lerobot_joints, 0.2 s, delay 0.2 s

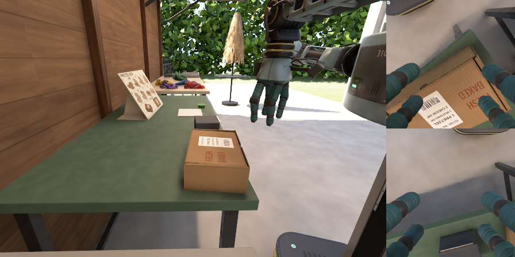R joints 100 64 -76 129 109 -105 -23, 349 -213 1024, 0 0 -100, 0 100 0, 57, tips 19 -37 131, 19 37 131, -19 37 131, -19 -37 131. L joints 124 53 -109 121 110 -87 -49, 395 176 994, 2 0 -100, 40 92 1, 58, tips 19 37 131, 19 -37 131, -19 -37 131, -19 37 131. Torso joints 636. Base. Camera 456 656 1122, 25 -90 -35, -96 -27 1
{"right_j1.pos": 100.4, "right_j2.pos": 64.2, "right_j3.pos": -75.9, "right_j4.pos": 128.6, "right_j5.pos": 108.8, "right_j6.pos": -105.2, "right_j7.pos": -22.7, "right_grip.pos": 51, "right_thumb_x.pos": 18.8, "right_thumb_y.pos": -36.6, "right_thumb_z.pos": 131.0, "right_index_x.pos": 18.6, "right_index_y.pos": 36.7, "right_index_z.pos": 131.2, "right_middle_x.pos": -18.6, "right_middle_y.pos": 36.9, "right_middle_z.pos": 130.9, "right_ring_x.pos": -18.6, "right_ring_y.pos": -36.5, "right_ring_z.pos": 131.2, "left_j1.pos": 123.8, "left_j2.pos": 52.8, "left_j3.pos": -109.5, "left_j4.pos": 120.8, "left_j5.pos": 110.0, "left_j6.pos": -86.5, "left_j7.pos": -49.2, "left_grip.pos": 52, "left_thumb_x.pos": 18.7, "left_thumb_y.pos": 37.4, "left_thumb_z.pos": 130.8, "left_index_x.pos": 18.6, "left_index_y.pos": -37.2, "left_index_z.pos": 131.1, "left_middle_x.pos": -18.6, "left_middle_y.pos": -36.8, "left_middle_z.pos": 131.1, "left_ring_x.pos": -18.6, "left_ring_y.pos": 37.4, "left_ring_z.pos": 131.3, "t1.pos": 636.2, "forward.pos": 0.0, "left.pos": 0.0, "turn_left.pos": 0.0}

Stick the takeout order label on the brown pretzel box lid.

{"right_j1.pos": 100.4, "right_j2.pos": 64.2, "right_j3.pos": -76.0, "right_j4.pos": 128.5, "right_j5.pos": 108.6, "right_j6.pos": -105.2, "right_j7.pos": -22.7, "right_grip.pos": 51, "right_thumb_x.pos": 18.8, "right_thumb_y.pos": -36.9, "right_thumb_z.pos": 131.0, "right_index_x.pos": 18.6, "right_index_y.pos": 36.8, "right_index_z.pos": 131.2, "right_middle_x.pos": -18.6, "right_middle_y.pos": 37.3, "right_middle_z.pos": 131.0, "right_ring_x.pos": -18.6, "right_ring_y.pos": -37.2, "right_ring_z.pos": 131.2, "left_j1.pos": 132.7, "left_j2.pos": 64.0, "left_j3.pos": -110.3, "left_j4.pos": 128.6, "left_j5.pos": 115.4, "left_j6.pos": -93.5, "left_j7.pos": -28.0, "left_grip.pos": 52, "left_thumb_x.pos": 18.5, "left_thumb_y.pos": 38.1, "left_thumb_z.pos": 131.0, "left_index_x.pos": 18.6, "left_index_y.pos": -37.6, "left_index_z.pos": 131.2, "left_middle_x.pos": -18.6, "left_middle_y.pos": -37.4, "left_middle_z.pos": 131.2, "left_ring_x.pos": -18.6, "left_ring_y.pos": 37.7, "left_ring_z.pos": 131.3, "t1.pos": 636.0, "forward.pos": 0.1, "left.pos": 0.0, "turn_left.pos": 0.0}
